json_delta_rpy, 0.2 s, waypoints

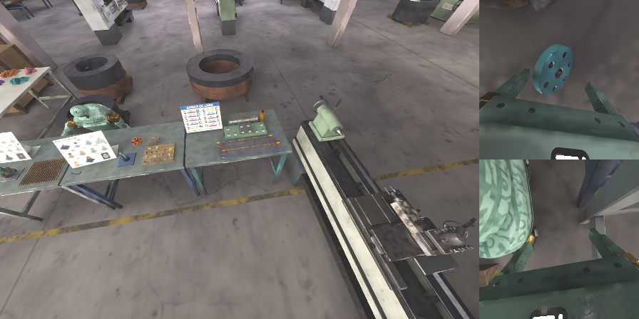R 309 -191 351, -4 41 -91, 100 9 0, 110. L 227 304 92, -6 23 -97, -23 94 24, 110. Base. Camera 2043 1547 2230, -56 8 -82, 17 98 -2

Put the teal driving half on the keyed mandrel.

{"right": {"position": {"x": 0.1, "y": -0.1, "z": -0.1}}, "left": {"position": {"x": -1.6, "y": 3.2, "z": -0.4}}}
